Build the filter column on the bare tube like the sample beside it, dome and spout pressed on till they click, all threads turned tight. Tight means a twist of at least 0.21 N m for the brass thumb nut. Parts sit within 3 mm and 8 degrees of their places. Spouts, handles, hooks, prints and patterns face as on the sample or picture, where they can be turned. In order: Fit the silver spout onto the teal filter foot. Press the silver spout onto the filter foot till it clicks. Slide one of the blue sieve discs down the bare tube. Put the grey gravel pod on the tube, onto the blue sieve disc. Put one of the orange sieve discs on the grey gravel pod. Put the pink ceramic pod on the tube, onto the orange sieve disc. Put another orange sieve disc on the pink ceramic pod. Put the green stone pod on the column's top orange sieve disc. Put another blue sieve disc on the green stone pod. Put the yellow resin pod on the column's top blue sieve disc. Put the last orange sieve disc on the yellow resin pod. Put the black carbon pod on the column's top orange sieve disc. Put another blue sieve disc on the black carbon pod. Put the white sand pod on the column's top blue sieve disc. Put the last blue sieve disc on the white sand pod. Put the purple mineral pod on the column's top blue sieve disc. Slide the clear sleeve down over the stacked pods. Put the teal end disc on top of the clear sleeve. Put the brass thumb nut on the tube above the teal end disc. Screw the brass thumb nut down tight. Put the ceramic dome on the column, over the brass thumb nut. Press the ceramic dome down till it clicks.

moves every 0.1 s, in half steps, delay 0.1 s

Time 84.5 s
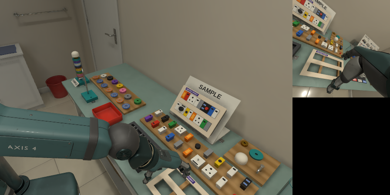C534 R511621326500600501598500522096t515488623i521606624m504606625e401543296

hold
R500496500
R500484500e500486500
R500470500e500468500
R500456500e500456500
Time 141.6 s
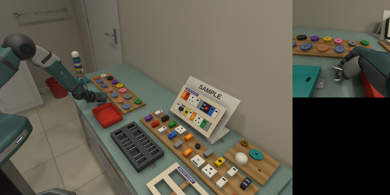C534 R423669489480583553595504530004t515532624i516559626m507544567e382552413

R497468501494488487500
R497472503492480482500
R494478504489476477500
R492482505490474475500
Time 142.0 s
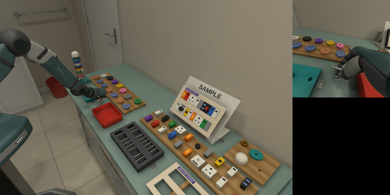C534 R422663489483587547592496540004t515532624i516559626m507544567e380547411

R491482507488474474500
R489484507488474474500
R489486507488474474500
R487488506491474473500
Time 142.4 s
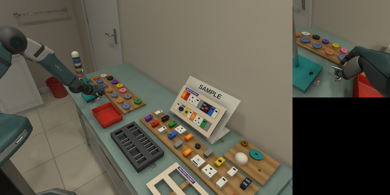C534 R421660490492592537580484557004t515532624i516559626m507544567e378545410

R486490508491474473500
R486492508490474475500
R486494508488474474500
R485494505489474472500
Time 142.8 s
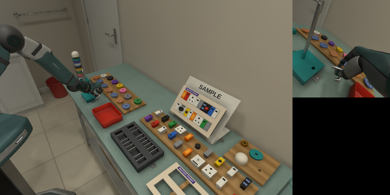C534 R419658491505596529562474574004t515532624i516559626m507544567e375543410

R485494505491474473500
R485494507491474473500
R485496507491474473500
R485498507491476473500
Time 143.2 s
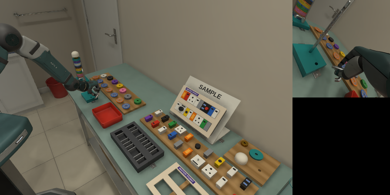C534 R417657492518595524544470585004t515532624i516559626m507544567e374543411

R485498507491476473500
R485498505491476473500
R485498505492476471500
R485500505492476471500
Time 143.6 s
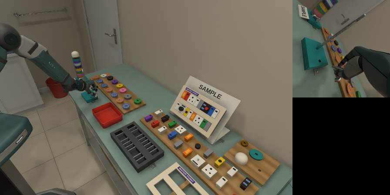C534 R414657493532592522522470593004t515532624i516559626m507544567e372542411

R483502504490476471500
R483502504490476471500
R483502504492476471500
R485502507492476471500
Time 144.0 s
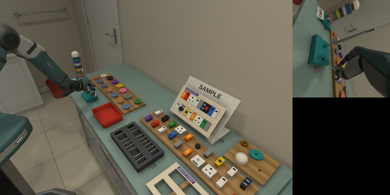C534 R412657495548585523499475597004t515532624i516559626m507544567e370543413

R485502507492478471500
R485502505492478469500
R483502504492478469500
R481502506492478469500
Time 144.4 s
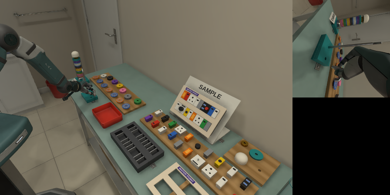C534 R409657496561575527479483596004t515532624i516559626m507544567e369544414

R481502506492478469500
R481504506492478469500
R478504507494478470500
R475506510495484479500
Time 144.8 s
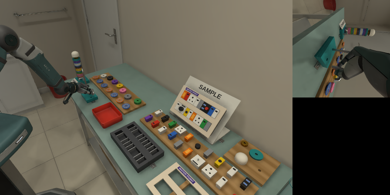C534 R405657498572560534459497591004t515532624i516559626m507544567e366545417

R475510510498488489500
R485514507
R493518502
R498516499
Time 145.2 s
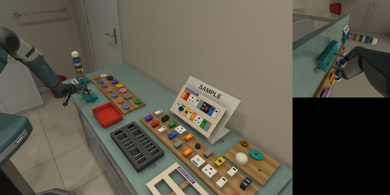C534 R402660500573557537455500589004t515532624i516559626m507544567e365547418

R498514499
R500508500
R500504500
hold
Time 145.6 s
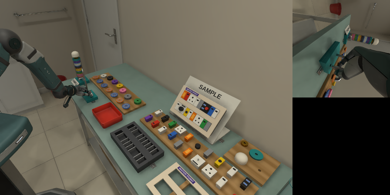C534 R402662500573557538455500589004t515532624i516559626m507544567e366549420

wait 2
R498502499
R496504500
R496504500
R498504499
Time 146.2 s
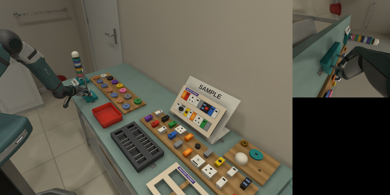C534 R401663500573557538454500589004t515532624i516559626m507544567e365550420

R499506497
hold
R500504500
hold
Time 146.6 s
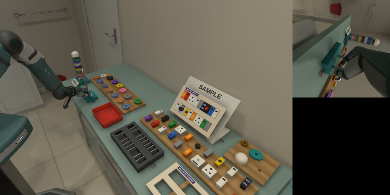C534 R401664499573557538454500589004t515532624i516559626m507544567e365550421

hold
hold
R500500500
R500502500
R500504500
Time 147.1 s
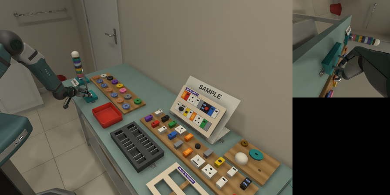C534 R401664500573557538454500589004t515532624i516559626m507544567e366551421

hold
hold
R498500499t501505499i500497499
hold
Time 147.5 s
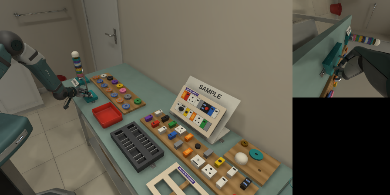C534 R401665500573557538454500589004t515532624i516559626m507544567e366551421

hold
R500502500
R500506500
R500506500
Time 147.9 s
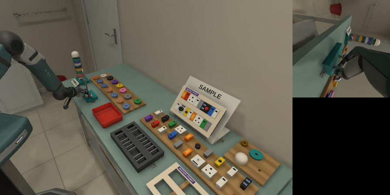C534 R401665500573557538454500589004t516533624i516560626m507544567e366552421

R500506500t501503499
Rt500501500i500499500
Rt500499500i500501500
Rt500497500i500504500
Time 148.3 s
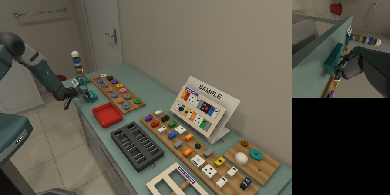C534 R401666500573557538454500589005t516532624i516560626m507544567e366552422

Rt500495500i500506500
Rt500495500i500506500m500500502
Rt500497500m500501503
Rm500501504
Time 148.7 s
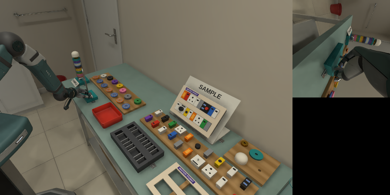C534 R401666500573557538454500589012t516528625i516565626m507544567e366552422

R499500497m500500502
R495498496500498500500i500499500m499500502
R489496494m499500502
R482494491500496500500t500501500
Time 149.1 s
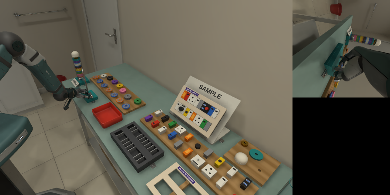C534 R401666499573557538454500589014t516527625i516567626m506544571e366552422

R479490488m500500502
R488480487500500504500
R500472489500506511500
R507474492499512521500m500499501
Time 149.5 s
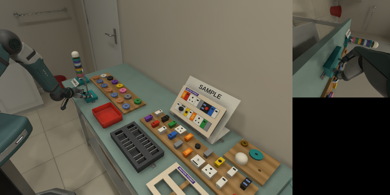C534 R397663497572558538454499589013t516528624i516566626m506544573e364548419

R508478495496518528500t499494500i499505500
R508480496496520533500t499483500i499517500m500499501
R508482496496520533500
R510484497497522531500t500489500
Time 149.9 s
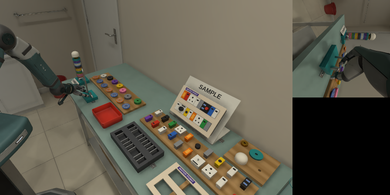C534 R398660496564570530464493593021t515522625i515572626m506544574e364543416

R510484497497522531500
R510488497498524529500
R510488495498524529500
R512490496498524529500
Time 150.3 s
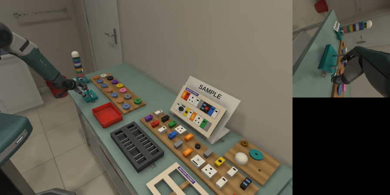C534 R400657495551584520481489598037t515511625i515583626m506543574e364540413

R513492494498526529500
R513494494498526527500
R513494494498526527500
R513494494497526526500
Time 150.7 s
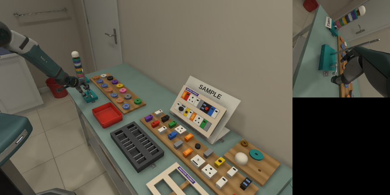C534 R402656493535593511502488599038t515510625i515583626m506543574e365538411

R514496492497526525500
R514498492497528525500
R514498490497528525500
R516500491497530525500
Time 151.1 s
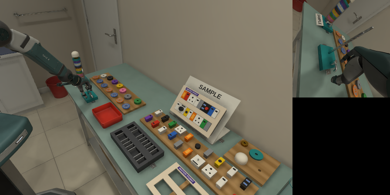C534 R404655492519598504523492597038t515510625i515583626m506543574e367538410

R517502489498528523500
R517504489497524518500
R512504490500518513500
R507504494
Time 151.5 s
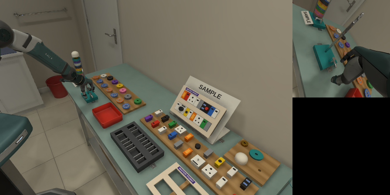C534 R406656490503600500542499591038t515510625i515583626m506543574e369538409

hold
R503500499500500500500
hold
hold
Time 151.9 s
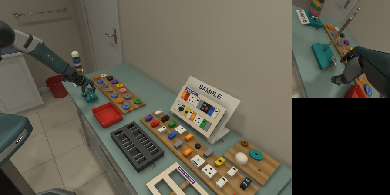C534 R407656489500600500546500589038t515510625i515583626m506543574e370538409

hold
R500512500
R500526500
R500532500
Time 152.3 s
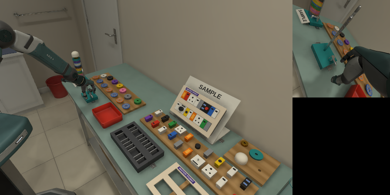C534 R407659489500600500546500589038t515510625i515583626m506543574e370540410

R498530499
R498518495
R495510490
R492502486
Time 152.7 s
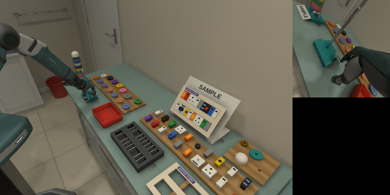C534 R407663488500600500546500589038t515510625i515583626m506543574e371542412

R489500485
R488500487
R491500490
R496500494
